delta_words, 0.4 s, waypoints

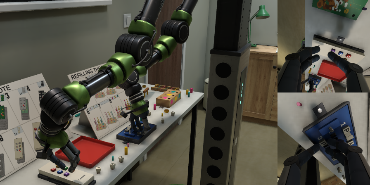R 13 564 1199, 6 97 25, -61 -16 78, 15, tips 0 -18 145, 12 18 147, -12 10 145. L -216 512 834, 25 94 23, -93 17 32, 18, tips 0 18 146, 12 -17 147, -12 -17 147. Base. Camera 604, 0 31 95, 100 -1 0

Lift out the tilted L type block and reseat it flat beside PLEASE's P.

R up 22 away 1 tipnear 5 ccw 13 tipright 1 open 3t500499500i500499500m500506501 L right 1 open 1t500501501i500500500m500500500 B500500500
